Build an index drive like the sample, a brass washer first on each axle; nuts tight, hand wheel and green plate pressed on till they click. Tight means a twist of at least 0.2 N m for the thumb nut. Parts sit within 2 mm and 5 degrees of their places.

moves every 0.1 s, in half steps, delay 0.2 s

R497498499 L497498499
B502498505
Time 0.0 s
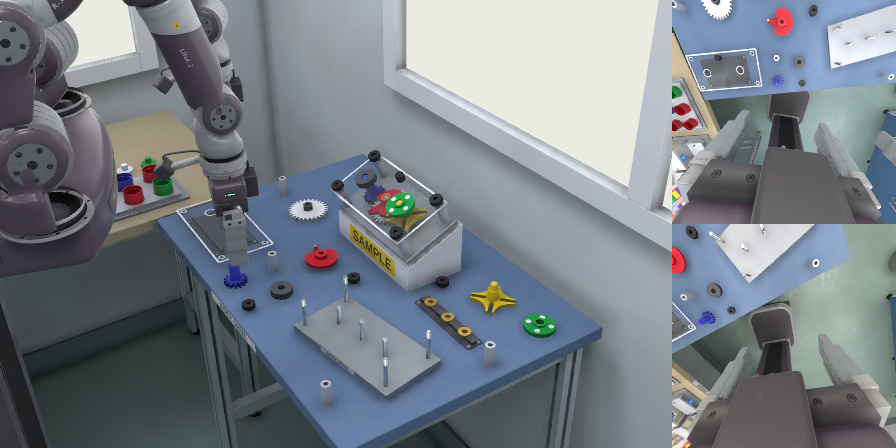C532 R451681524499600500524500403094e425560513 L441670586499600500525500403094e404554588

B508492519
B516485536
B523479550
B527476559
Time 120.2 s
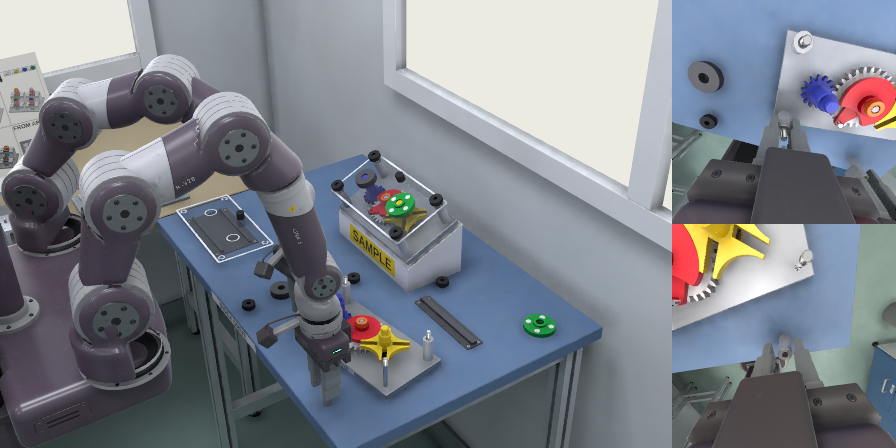C532 R484740505500600500551500414016e460618496 L474737553500600500564500423016e428627556

hold
hold
L497500502502500499511
hold
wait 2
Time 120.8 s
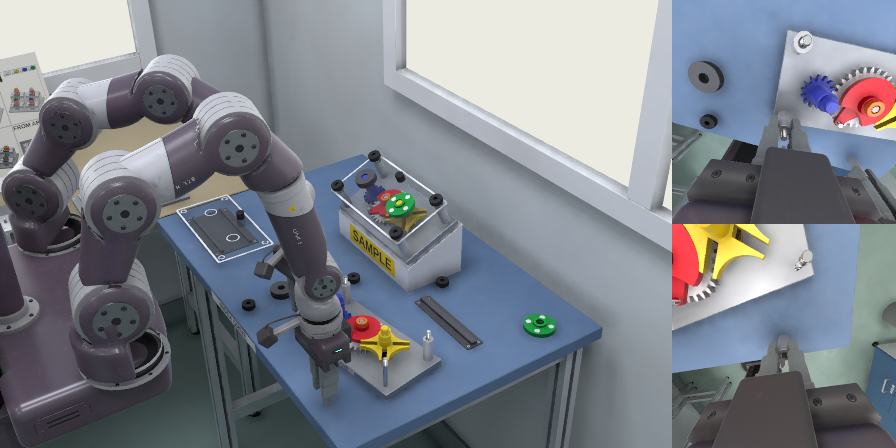C532 R484740504500600500551500414016e460618496 L474737553500600501564500423027e428627556

R497490499 L497490499
R500478500 L497474499
R514460503500496500500 L498450501
R534444509500492500500 L497424502
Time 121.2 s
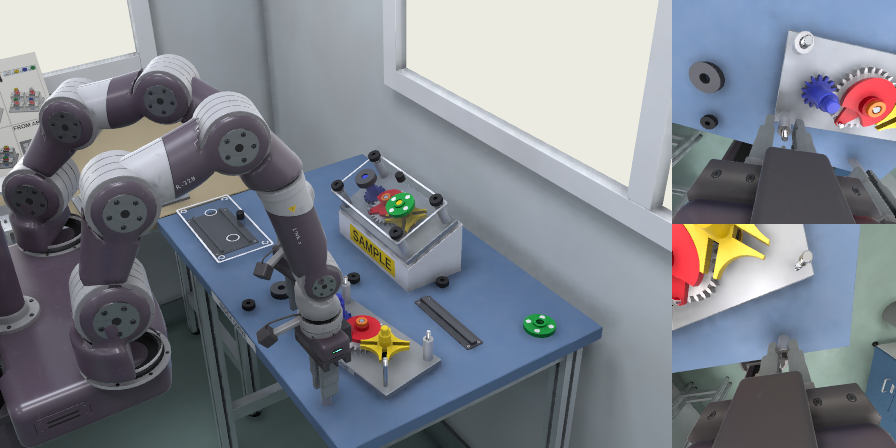C532 R484740504500600500551500414016e460617496 L474737553501600501564500423027e428627555

R555434514498490501500 L490416514498494501500
R570432516498486501500 L486428533498486501500
R574438518499486498500 L477454556500476500500
R569448517499488498500 L470482575501468502500
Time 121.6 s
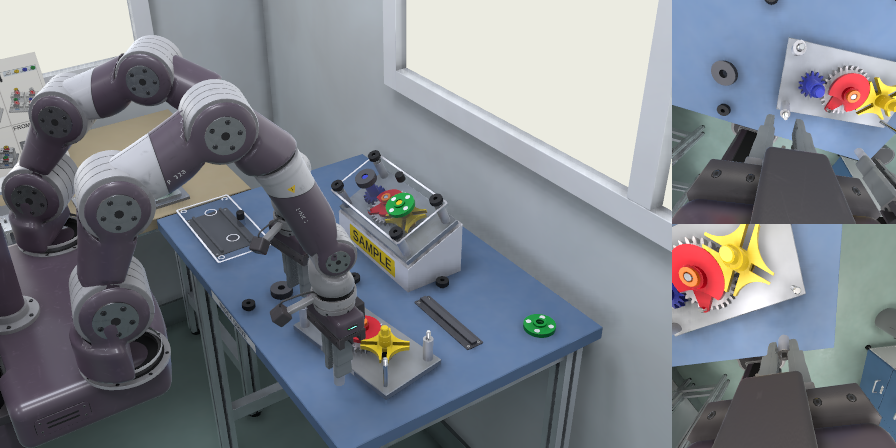C532 R492728506500600500555500417016e457612494 L474722554501600501566500425027e421618557

R554466513500490500500 L463502586499464503503
R533488507502492499500 L461514590500462500500
R514500503 L461516590500462500500
R504500502 L463516589501462502500
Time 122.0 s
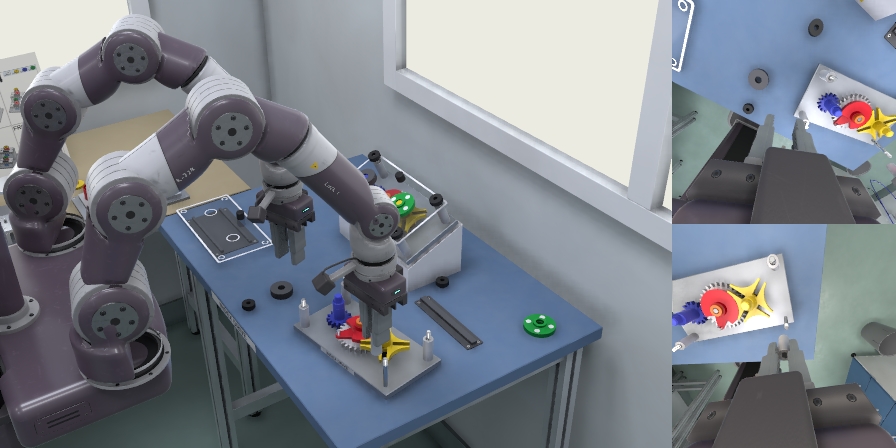C532 R507718509499600500563500422016e460612494 L468717569500600500581500441030e416613564

R498500501499500498500 L461516590501462502500
L462516592503462501500
L462518592503462501500
L461518590501462502500
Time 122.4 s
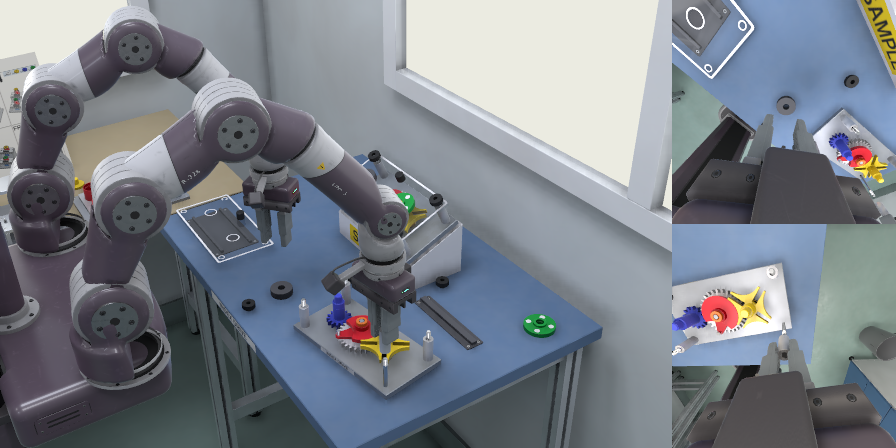C532 R509718510500600500565500424016e461613494 L460721588500600500594500466030e413613574

L461516590500462500503
L461516590502462499500
L461516590503460501500
L464516591503462501500
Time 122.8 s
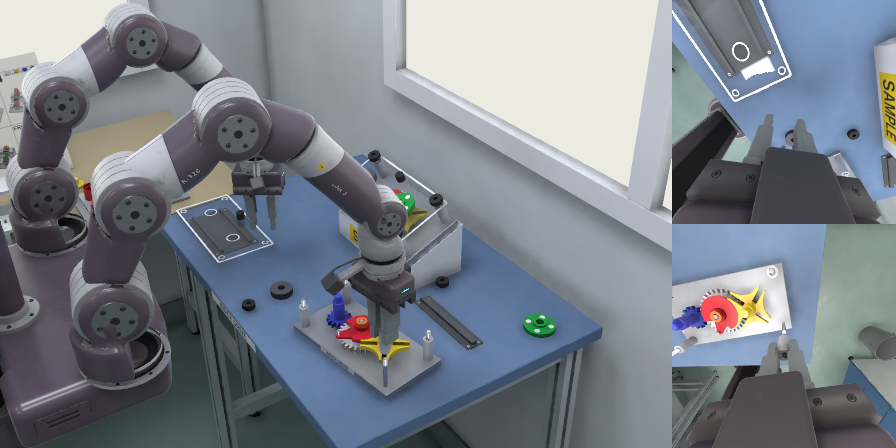C532 R509718510500600500565500424016e461613495 L452725608500600499600500494033e411615585

L464518591503462501500
L461518590501462502500
L462518587500464500500
L466522580502466499500
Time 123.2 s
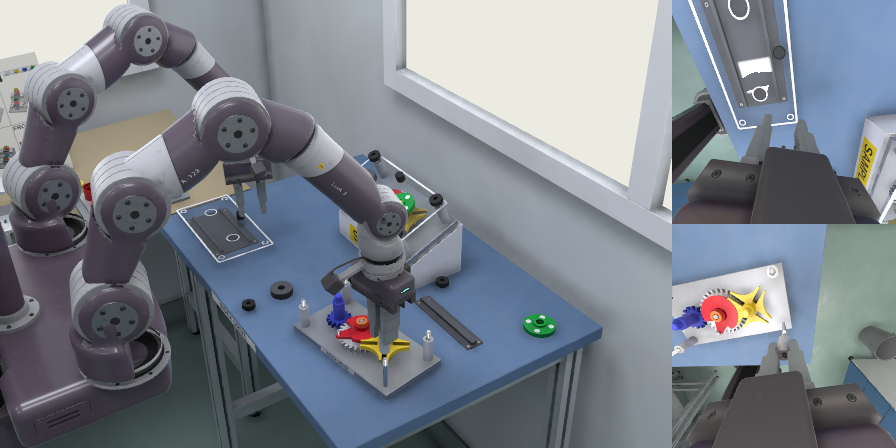C532 R509718510500600500565500424016e461613494 L444729628500600500597500523033e409619597

L474524562503472501500
R499498498 L484524537503484501500
L491518515503492501500
L496508505
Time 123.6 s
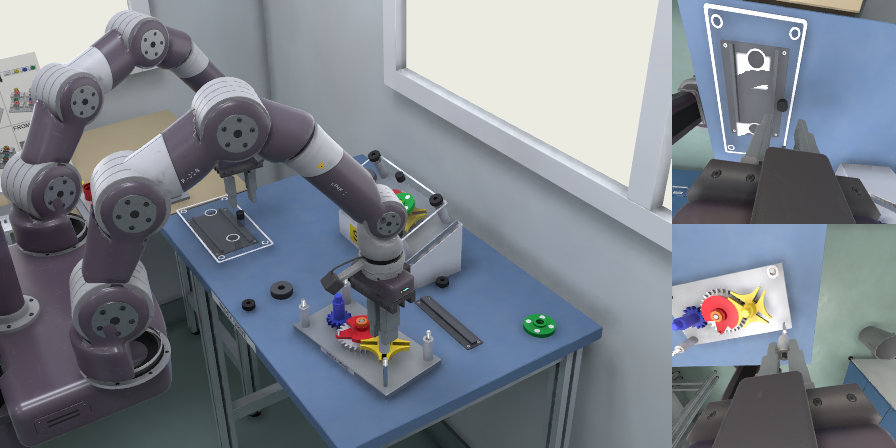C532 R509718510500600500565500424016e461613495 L437733644500600499588500547033e406625607

hold
hold
hold
hold
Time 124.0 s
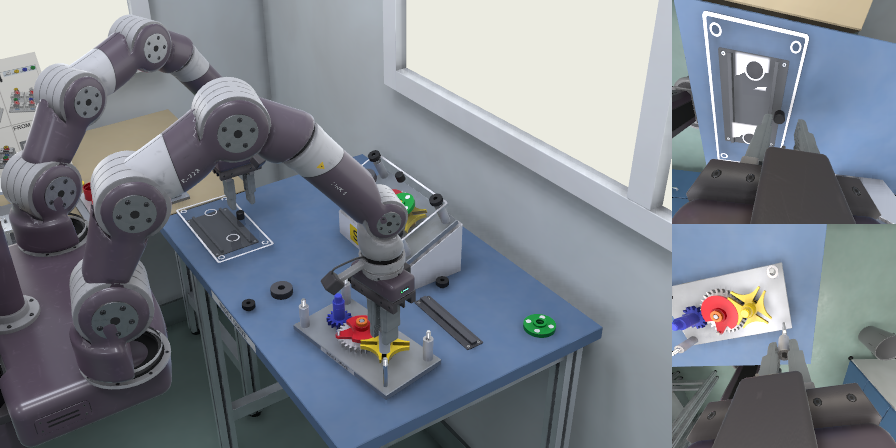C532 R509718510500600500565500424016e461613495 L436736647500600500587500550033e406627609

hold
L498498497
hold
L499498498
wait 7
R499498498
hold
hold
R498508497 L495506496
R499518496 L493516493
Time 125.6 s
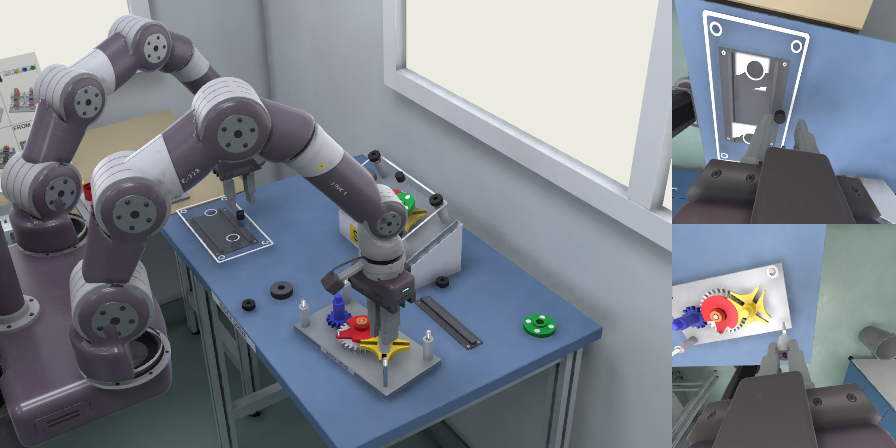C532 R509718510500600500565500424016e461613494 L436736646500600500587500550033e406627609

R501520497 L494524494
R499518498 L496528498
R497520499 L496526498
R497524499 L498518497
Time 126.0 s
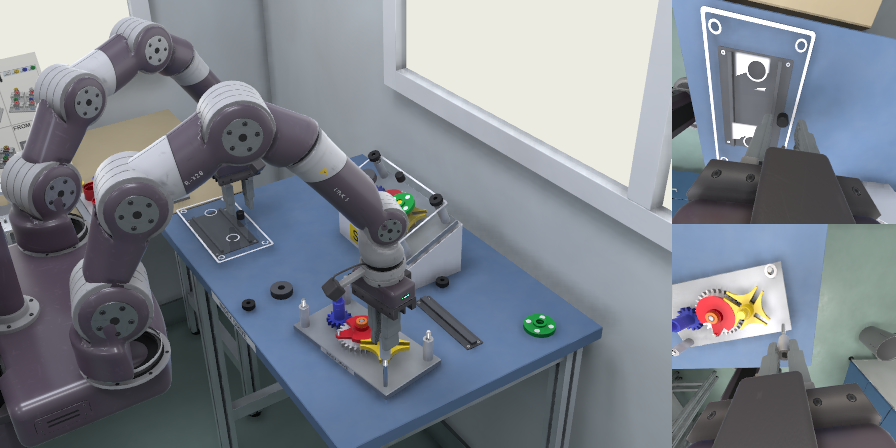C532 R509721510500600500564500424016e462614495 L435740645500600500587500550033e407629609

R499530498 L499508498
R499534498
R499536498
R497536499502500499500
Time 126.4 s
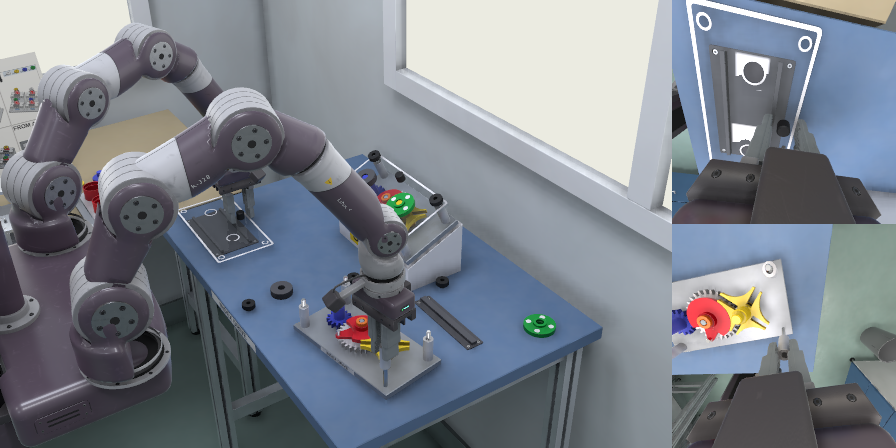C532 R509727510500600500565500424016e465617496 L435744645500600500587500550033e408632611

R497532499
R499524498
R498512497
hold
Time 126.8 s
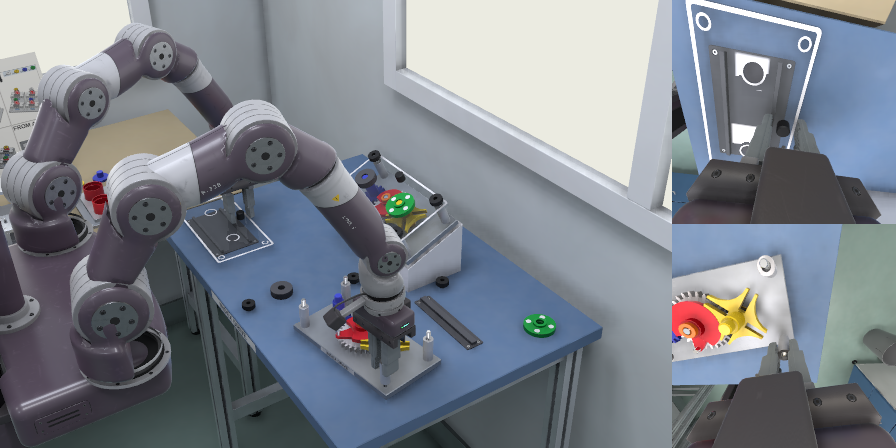C532 R509735510500600500564500424016e469622497 L435744645500600500587500550033e408632611

hold
L499498498500500500466
hold
hold
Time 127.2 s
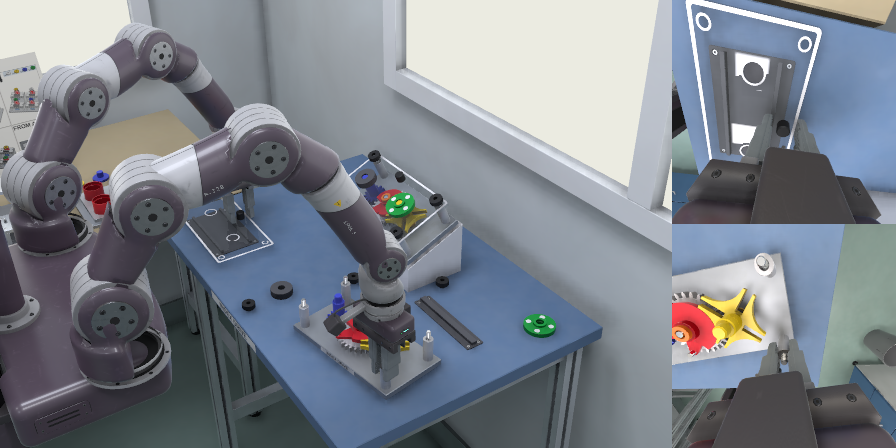C532 R509737510501600501565500424016e469623497 L435744645500600500587500550033e408632611

hold
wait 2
R497498499500500500512
hold
hold
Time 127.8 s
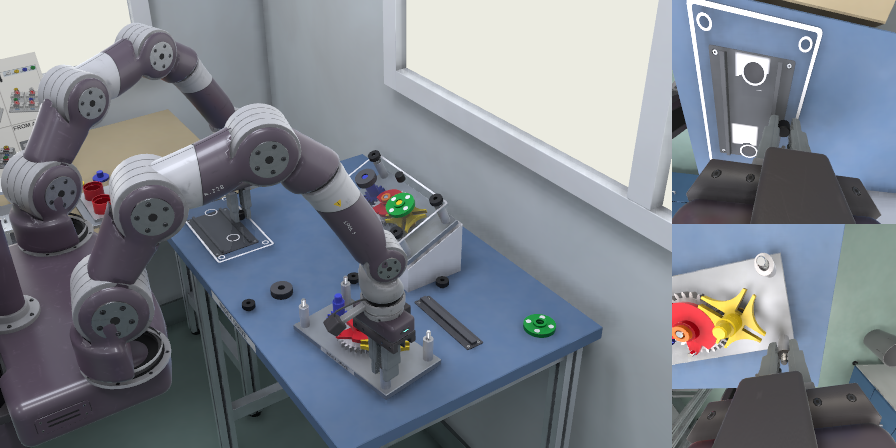C532 R509737510501600500564500424016e469623497 L435744645500600500587500550017e408632611

hold
R499490498 L499494498
R499476498 L499486498
R501452497500498500500 L499472491
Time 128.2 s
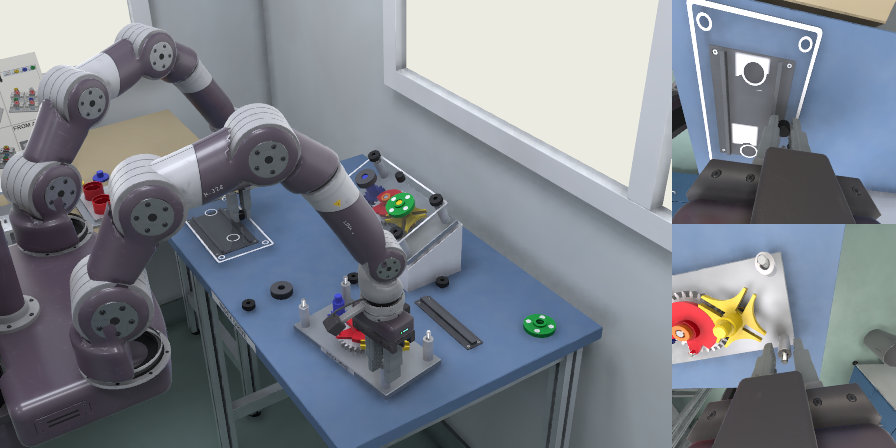C532 R509737510500600500564500424028e469623497 L435744645500600500587500550017e408632611

R498424494 L498460475500496500500
R499410484500492500503 L499448458500492500500
R497416471498482501500 L499440441498490501500
R500436460498474501506 L502438430498488501500
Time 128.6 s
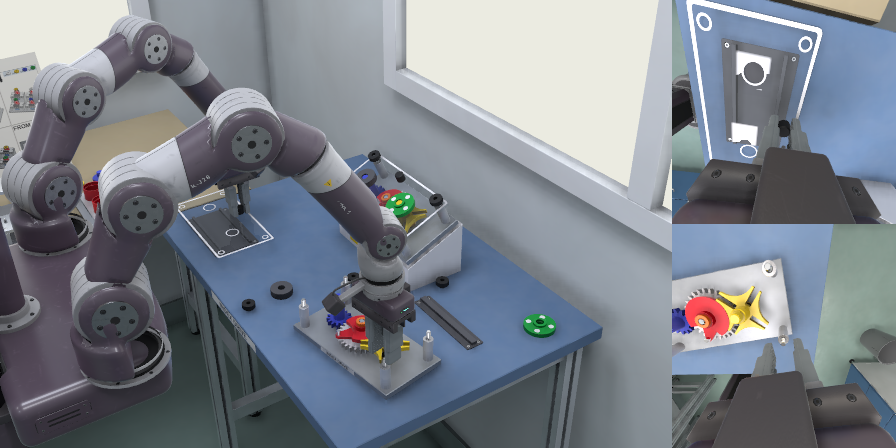C532 R509724509501600500566500425028e464617495 L435738642500600501586499552017e407627608

R499464448499468503500 L502438427498486501500
R498490446499468503503 L502444430497486499500
R498512453500472500500 L502452437497488499500
R500524467499480498500 L500462452498492501500
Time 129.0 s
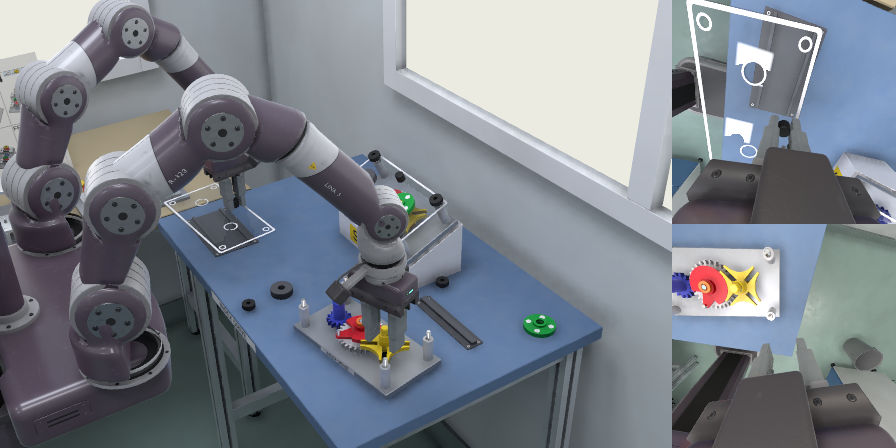C532 R509713499500600500580500440038e458609489 L436725627500600501580499560017e403616596

R498528482497490499500 L499474469498496501500
R498522494498496501500 L501486483498498501500
hold
hold
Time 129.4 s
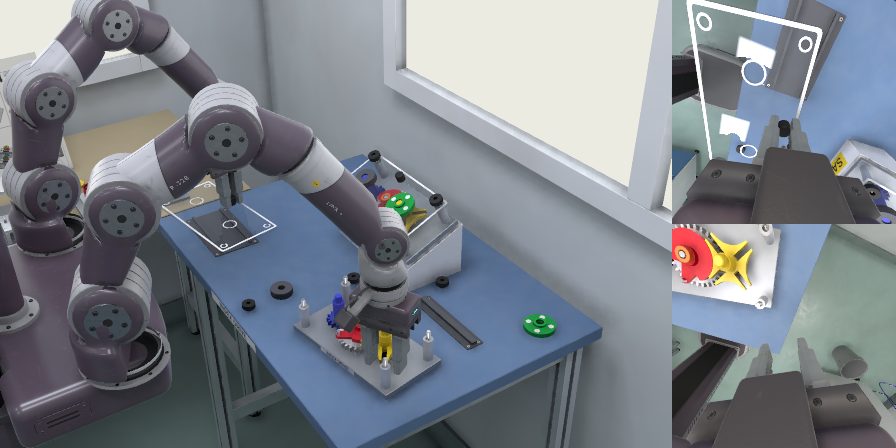C532 R509718494499600500587500451038e460611486 L436718618500600501577499564017e400609588

R497498499 L497496499
hold
hold
hold
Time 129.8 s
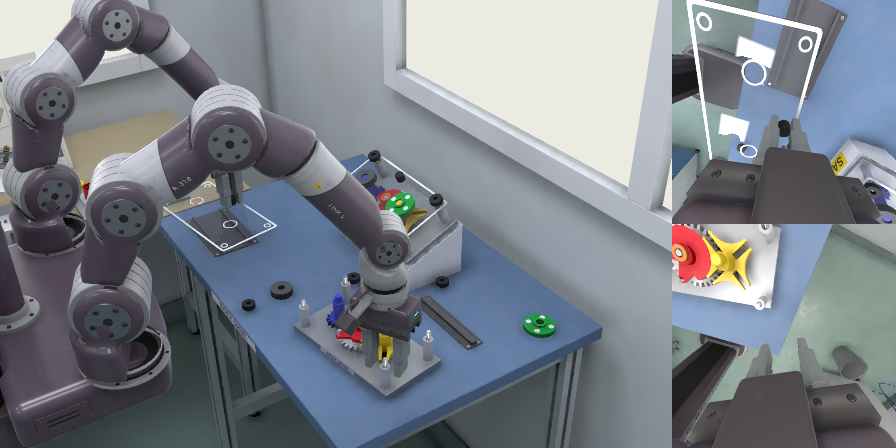C532 R509719494499600500587501451038e461612486 L436718618500600501577500564017e400609587

R497490499e500490500 L497488499e500490500
R497474499e500476500 L497472499e500476500
R499458498e498462501 L497458499e500462500
R499448498e497456499 L499448498e499456498
R497448499e496454501 L499448498e499454498
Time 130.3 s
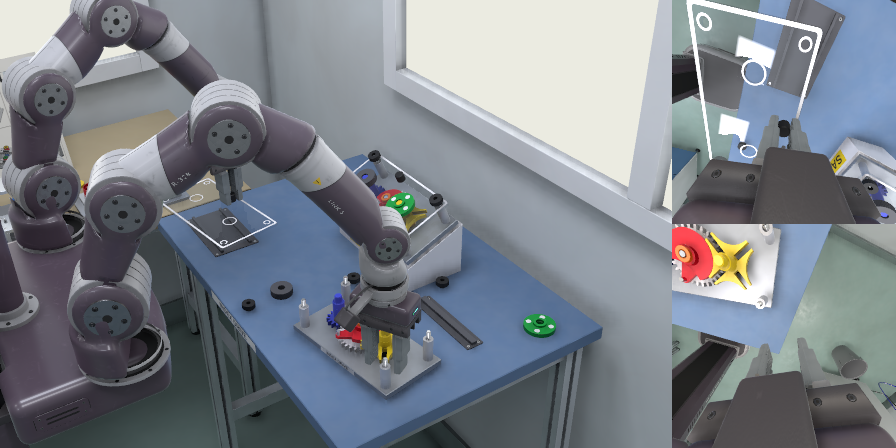C532 R509716494499600500587500451038e461609486 L436715618500600501577500564017e399606587

R497454499e498458501 L497454499e500458500
R500458500e501460502 L497456499e500460500
R500460500e503460501 L499458498e501460502
R497462499e503460501 L499462498e504462502
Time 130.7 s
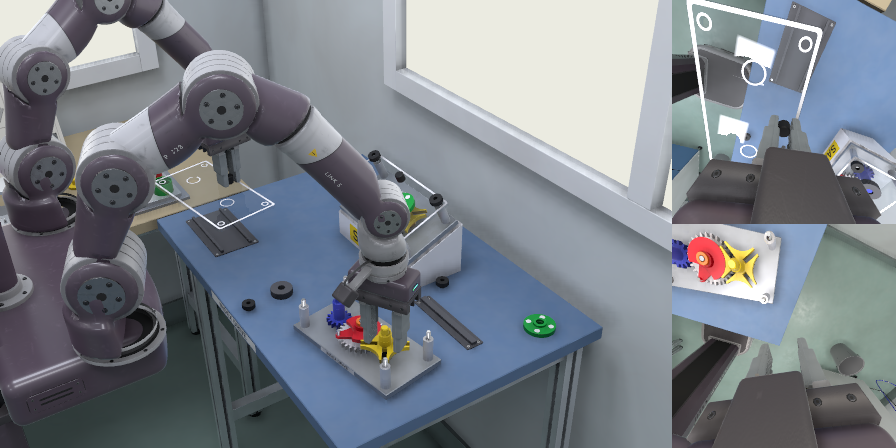C532 R509705493500600500587500451038e460599486 L436704618500600501577500564017e399596587

R497472499e506466501 L497472499e506466506
L497486499
hold
hold
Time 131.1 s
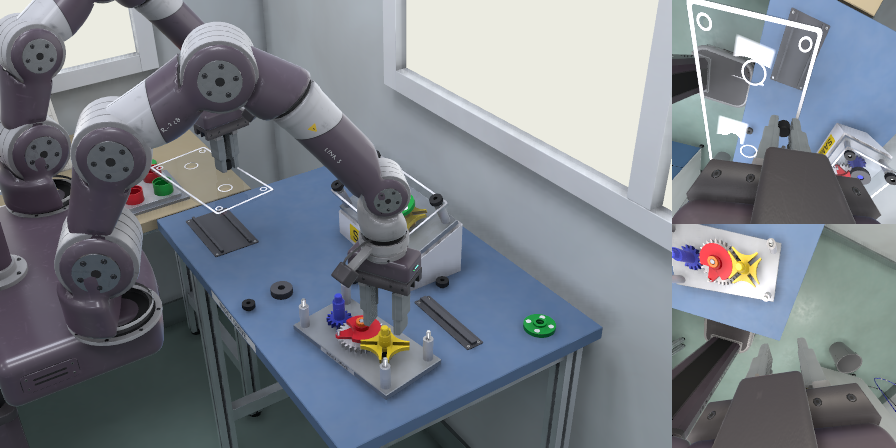C532 R509698494499600500587500451038e461591486 L436697618500600501577500564017e399588587

hold
hold
hold
B507500500
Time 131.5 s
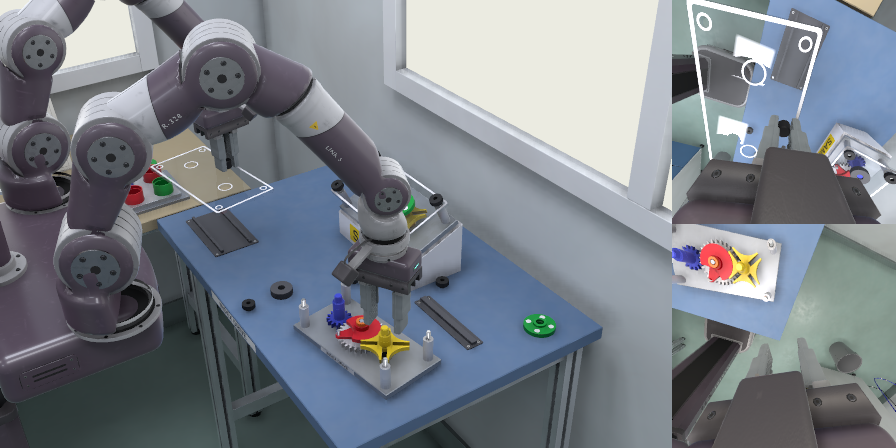C532 R509698494499600500587501451038e461591486 L436697618500600501577500564017e400587587

B518500500
B530500500
B541500500
B550500500
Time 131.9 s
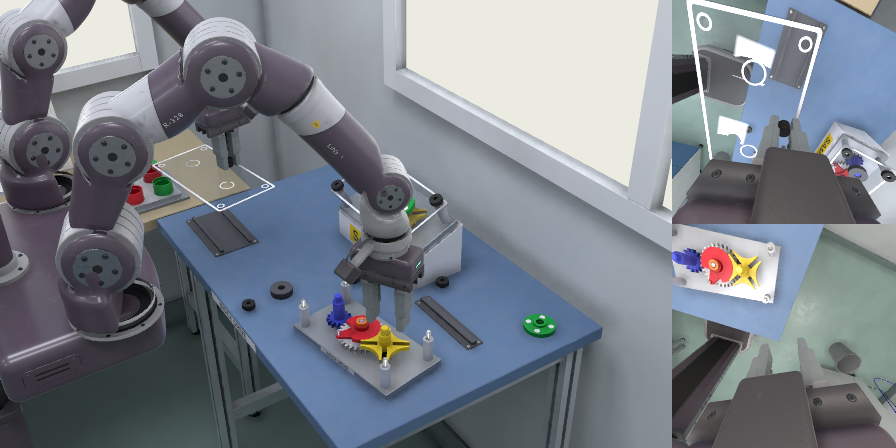C532 R511697495500600500587500451038e464591488 L438696619501600501577499564017e403587589

B555501500
R500498500 B557501500
L497496499 B557500500
B554500500
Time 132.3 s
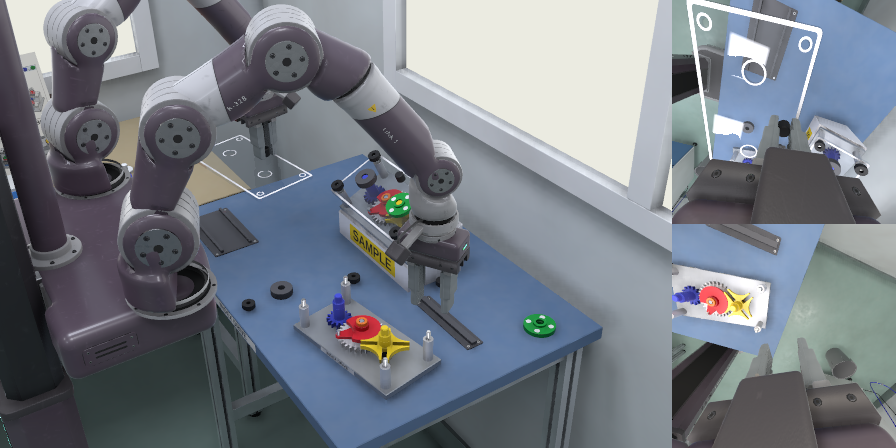C532 R530698506499600500587501451038e482591499 L457696630500600501577500564017e421587600

B548500500
B539500500
B528500500
B516500500
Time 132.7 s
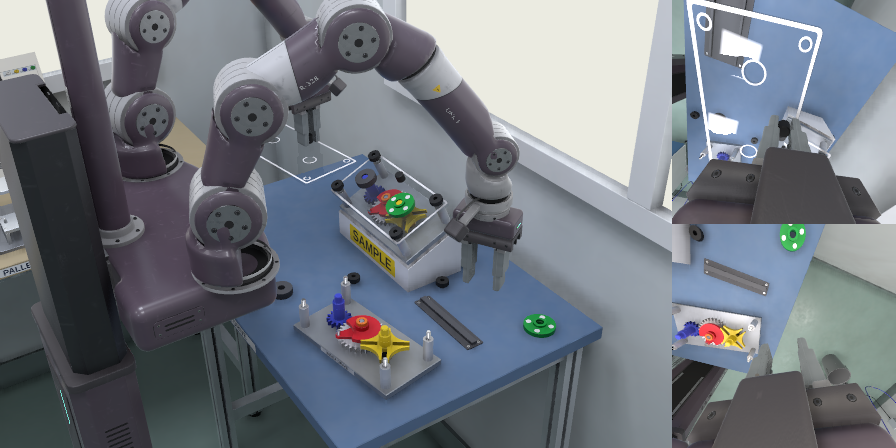C532 R551698519499600500587501451038e502590511 L478697643500600500577500564017e441587612

hold
hold
hold
hold
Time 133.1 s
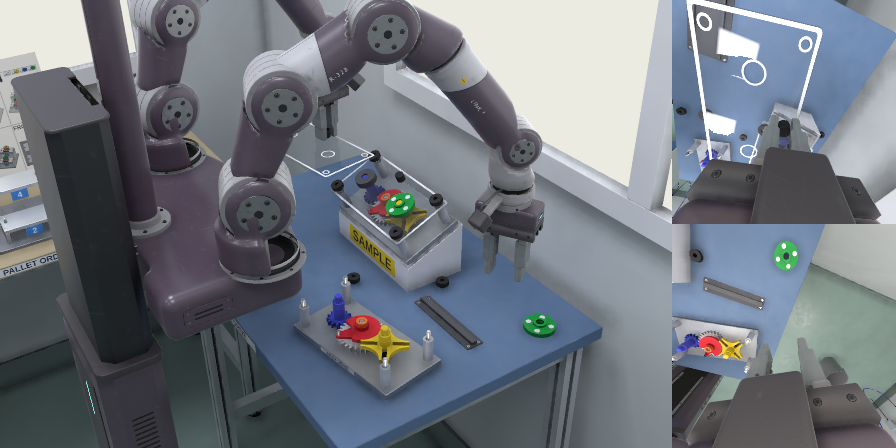C532 R557698523499600500587501451038e509590515 L485696647500600500577500564017e447587616

hold
hold
hold
hold
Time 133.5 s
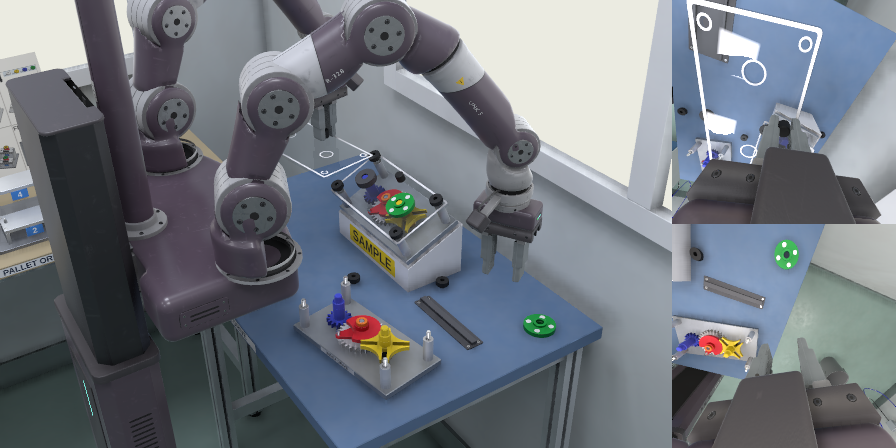C532 R557698522499600500587501451038e509591515 L484696646500600500577500564017e448587616

hold
hold
L503500486
L506502470
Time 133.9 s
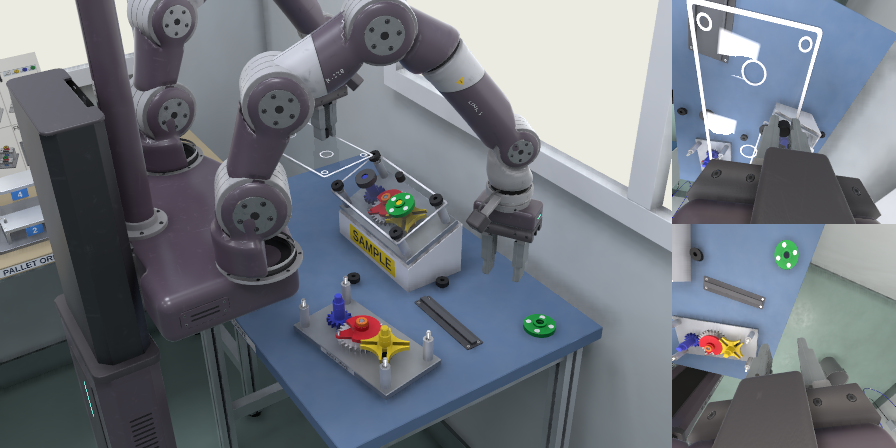C532 R557698522499600500587500451038e509591515 L484696646500600501577500564017e448587616

L512504442
L516508418
L520510406
L523510401
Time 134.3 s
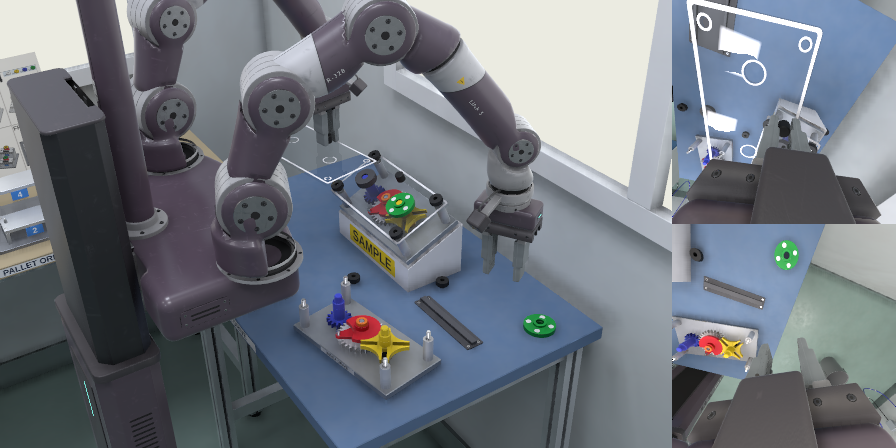C532 R557698522499600500587500451038e509591515 L486697640500600501576499564017e449587613

L523512396
L523512396
L521514398
L521514398
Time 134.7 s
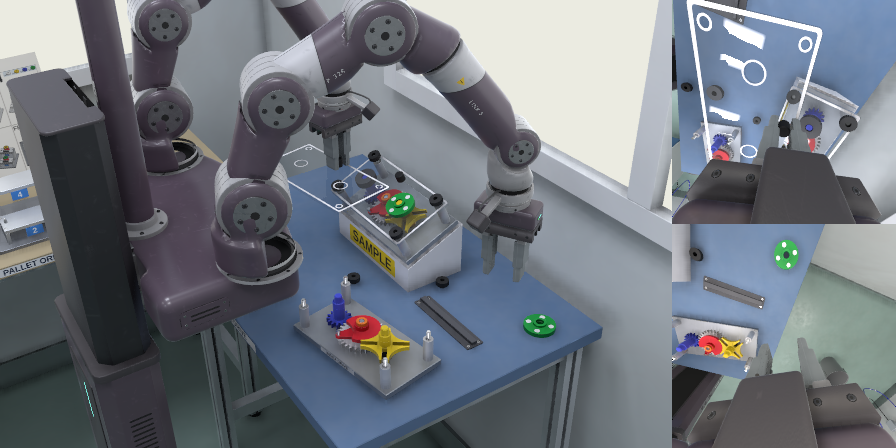C532 R557698522499600500587500451038e509591515 L492700618500600502576499564017e452587603

L521514398496502501500
L522516399
L524518398
L522518399
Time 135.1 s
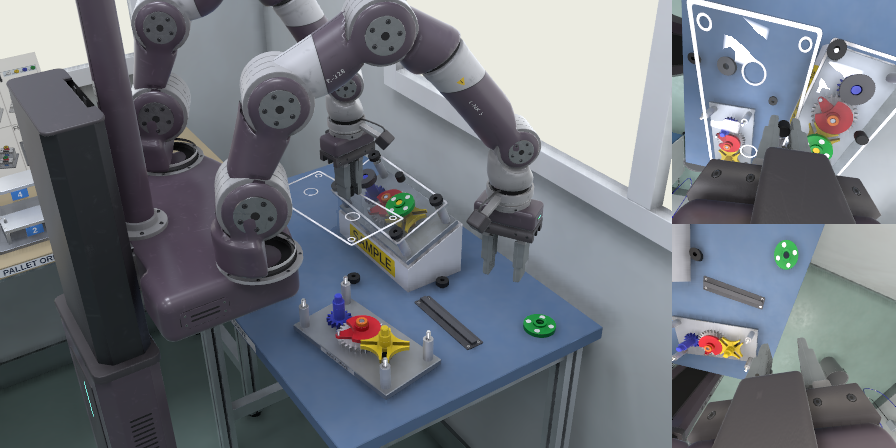C532 R557698522499600500587500451038e509591515 L497704596500600501577499564017e458589592

L522520399
L521522400
L522526402
L521532405
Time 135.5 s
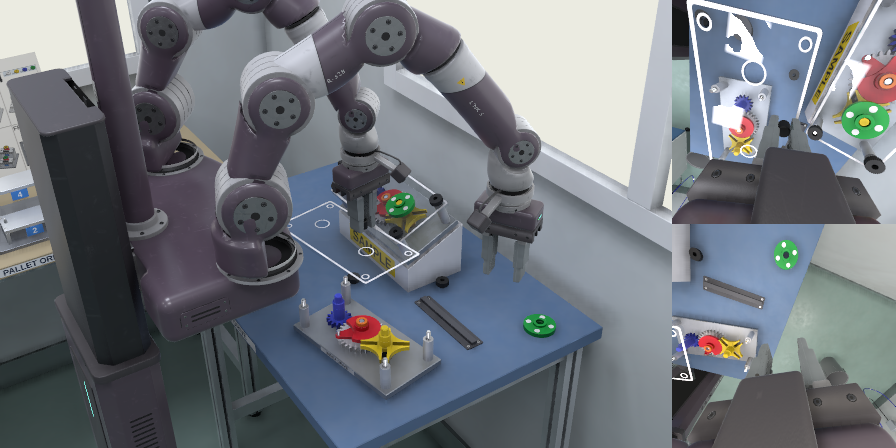C532 R557698522499600500587500451038e509591515 L503709574500600501577499564017e463594580

L517538417
L514542431
L509536458
L502526482
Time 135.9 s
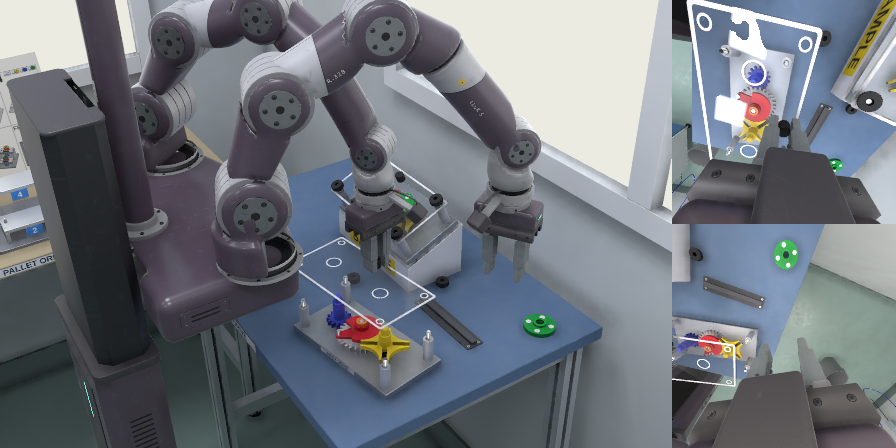C532 R557698522499600500587500451038e509591515 L508717554500600501577500564017e469603568

L498512494
hold
L498498501
hold
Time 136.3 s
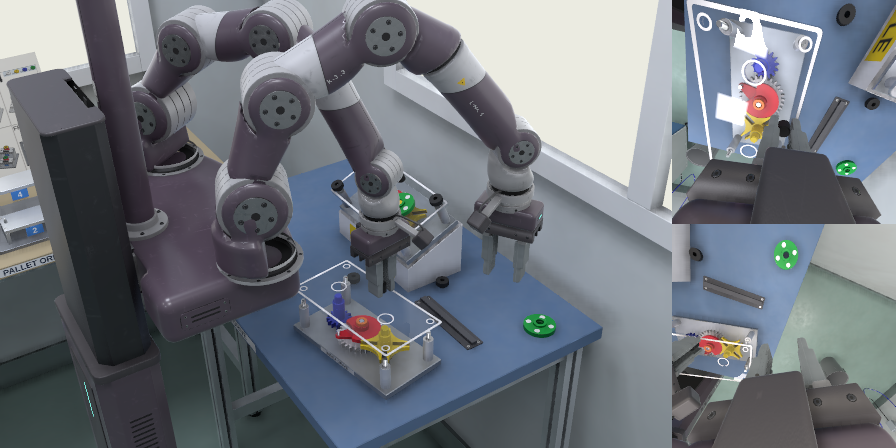C532 R557698522499600500587501451038e509591515 L510723548500600501577500564017e472609564

hold
hold
hold
L497496502
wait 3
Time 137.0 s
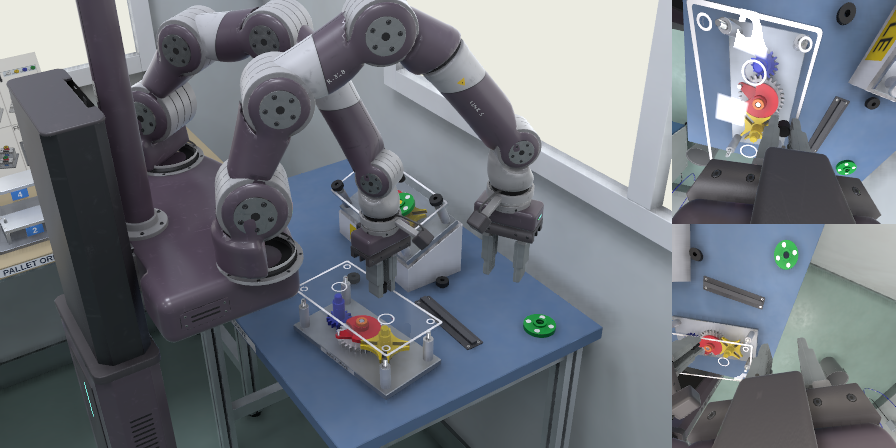C532 R557698522499600500587501451038e509591515 L510723548500600500577500564017e472609564

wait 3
L495506503501500502500
L493516507
L494518506
L497514502
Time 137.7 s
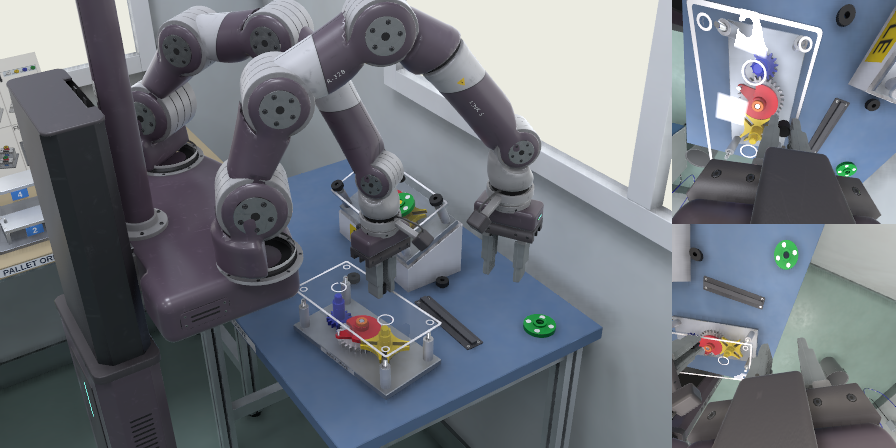C532 R557698522499600500587501451038e509591515 L509724548499600501577500564017e472609564

L497514499
L497514499
L498514501
L498514501
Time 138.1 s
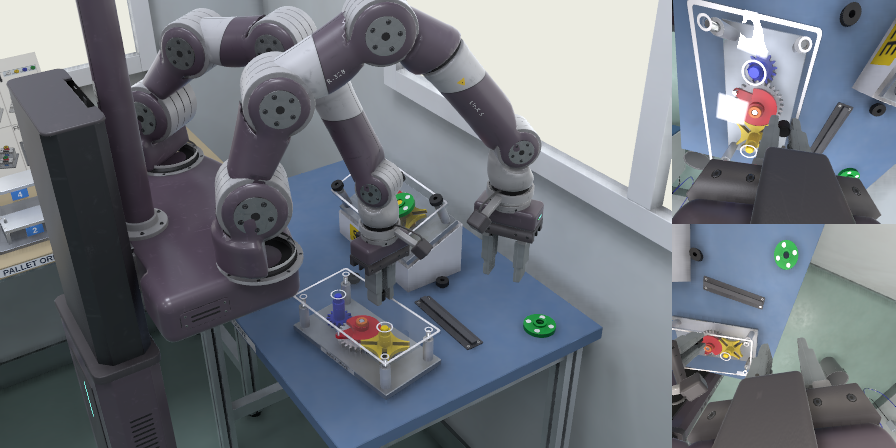C532 R557698522499600500587501451038e509591515 L509729549499600501577500564017e474612563

L498508501
L498502501
hold
L497500502
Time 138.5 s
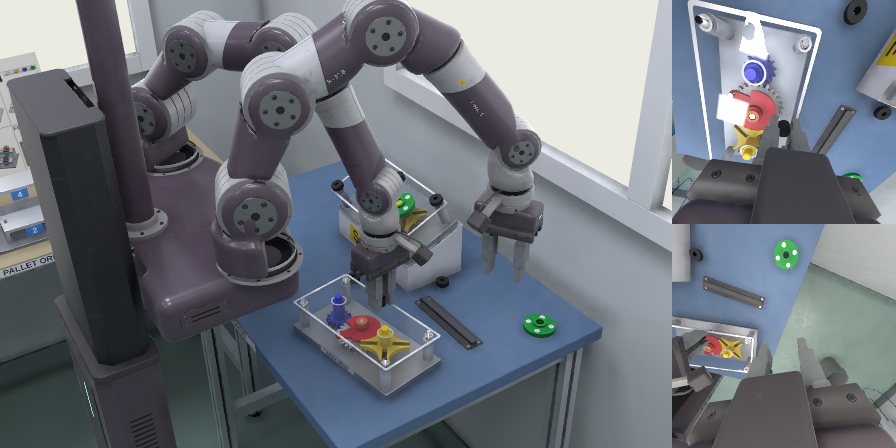C532 R557698522499600500587501451038e509591515 L509731549499600501577500564017e475615563

L496500501
L494500499
L498500497
L501498497
L500498500
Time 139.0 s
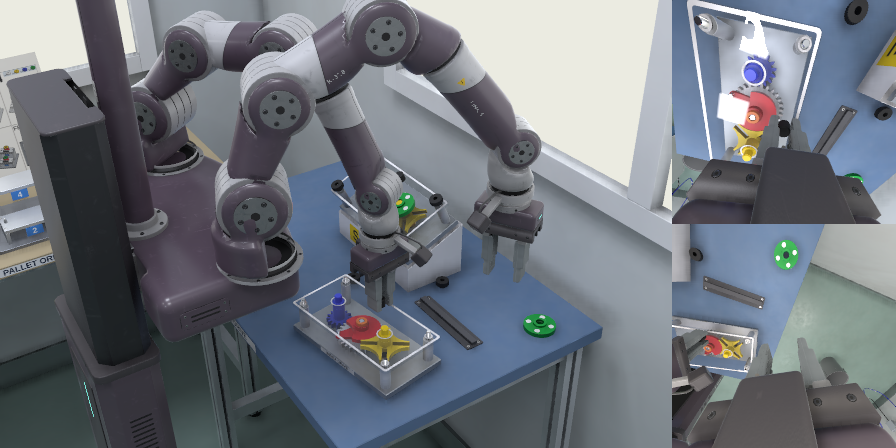C532 R557698522499600500587501451038e509591515 L509732549499600501577500564017e475615563

hold
L498498501
hold
hold
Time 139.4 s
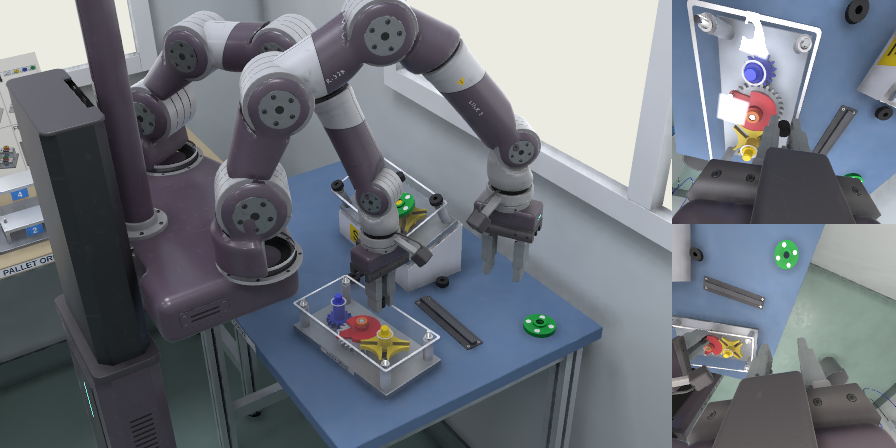C532 R557698522499600500587501451038e509591515 L509732549499600501577500564017e475615563

L497500499500500500511
hold
hold
L498498501
L498490501
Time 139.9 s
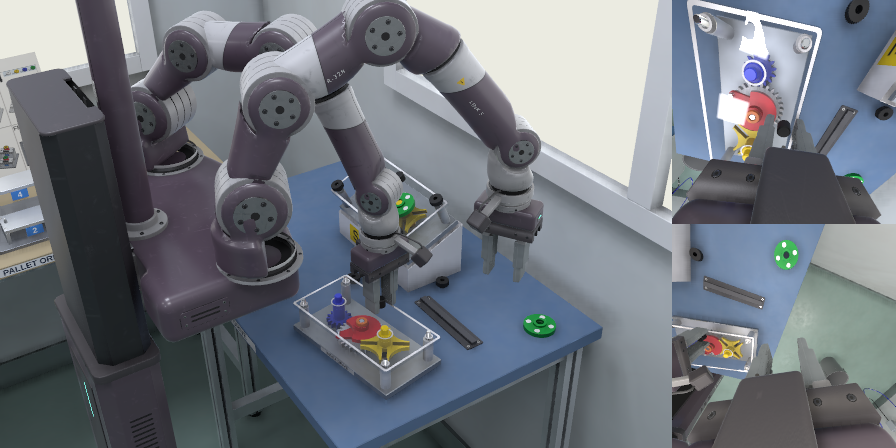C532 R557698522499600500587501451038e509591515 L509732549499600501577500564028e475615563

L498478501
R496500505502498499500 L494470506
R494506513502494499500 L492470517
R492514524503486498500 L489474534503500501500
